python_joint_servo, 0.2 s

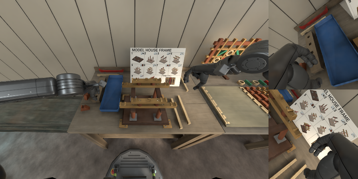R joints 107 78 -89 121 87 -66 21, 428 -292 1023, 0 0 -100, 91 42 0, 38, tips 15 20 125, 24 74 125, 6 73 126, -10 40 66, -21 39 59. L joints 103 61 -103 133 53 -79 87, 423 220 932, 0 0 -100, -99 -15 0, 33, tips 15 -23 125, 23 -71 126, 7 -71 126, -10 -40 66, -21 -39 59. Torso joints 262. Base. Head 0 45. Camera 105 -1 1349, 66 0 -75, 0 -100 0
right.servo_j([1.866, 1.370, -1.548, 2.120, 1.523, -1.149, 0.367])
right.gripper.move(0.038)
right.move_thumb(0.015, 0.020, 0.125)
right.move_index(0.024, 0.074, 0.125)
right.move_middle(0.006, 0.073, 0.126)
right.move_ring(-0.010, 0.040, 0.066)
right.move_little(-0.021, 0.039, 0.059)
left.servo_j([1.803, 1.056, -1.806, 2.324, 0.919, -1.380, 1.517])
left.gripper.move(0.033)
left.move_thumb(0.015, -0.023, 0.125)
left.move_index(0.023, -0.071, 0.126)
left.move_middle(0.007, -0.071, 0.126)
left.move_ring(-0.010, -0.040, 0.066)
left.move_little(-0.021, -0.039, 0.059)
torso.move(0.262)
base.move(0.000, 0.000, 0.000)
head.move(0.000, 0.786)

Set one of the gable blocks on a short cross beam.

right.servo_j([1.867, 1.369, -1.548, 2.120, 1.523, -1.151, 0.367])
right.move_index(0.024, 0.073, 0.125)
right.move_ring(-0.010, 0.041, 0.066)
left.servo_j([1.753, 1.216, -1.868, 2.306, 0.826, -1.254, 1.424])
left.move_middle(0.007, -0.071, 0.125)
left.move_little(-0.020, -0.038, 0.059)
torso.move(0.261)
head.move(-0.001, 0.783)
